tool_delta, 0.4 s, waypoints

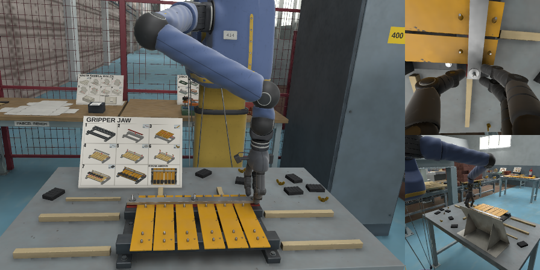R 209 518 991, 1 100 5, -10 -5 99, 30, tips 0 -27 176, 15 26 178, -15 26 178. Base. Camera 607, 1 30 95, 100 -5 0

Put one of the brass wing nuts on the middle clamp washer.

R496506477501501496494t500501500i500498500m500497500 B500500500
